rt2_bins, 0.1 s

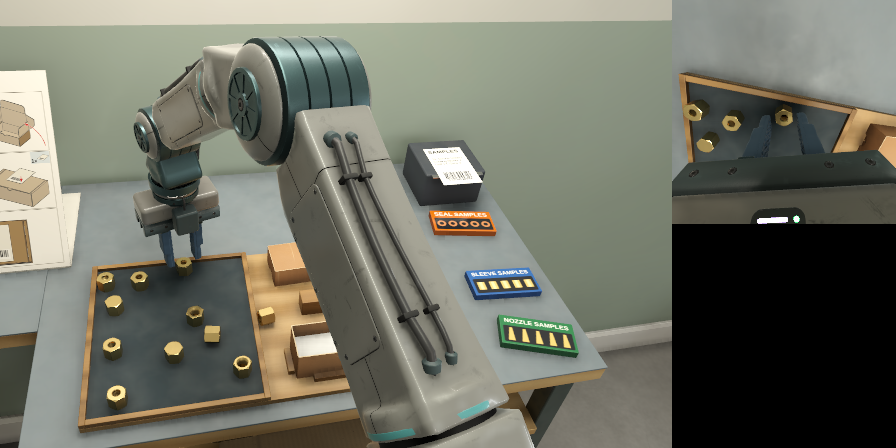R 665 173 850, 0 0 -100, 27 -96 0, 31. Base. Camera -36 171 1509, 72 -25 -65, -25 -96 9

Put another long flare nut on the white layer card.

0 128 128 125 128 128 128 183 128 128 128
